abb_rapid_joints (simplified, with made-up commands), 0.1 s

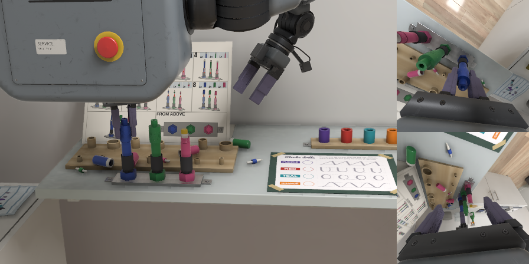R joints 105 48 -123 93 -54 45 22, 466 -215 199, -29 54 -79, -88 -48 0, 94. L joints 113 10 -131 120 -48 3 -144, 359 71 129, 0 0 -100, -39 92 0, 27. Torso joints 608. Base. Camera -1018 -364 621, 93 17 -33, 17 -98 -4
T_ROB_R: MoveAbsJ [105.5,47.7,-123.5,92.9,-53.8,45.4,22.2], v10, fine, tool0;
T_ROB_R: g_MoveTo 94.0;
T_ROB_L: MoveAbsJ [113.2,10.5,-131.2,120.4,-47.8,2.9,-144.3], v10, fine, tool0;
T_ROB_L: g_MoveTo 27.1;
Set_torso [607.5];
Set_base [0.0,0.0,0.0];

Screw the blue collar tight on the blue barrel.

T_ROB_L: MoveAbsJ [113.1,10.6,-131.2,120.4,-47.7,3.0,-144.4], v10, fine, tool0;
T_ROB_L: g_MoveTo 39.1;
Set_base [-0.1,-0.2,0.0];
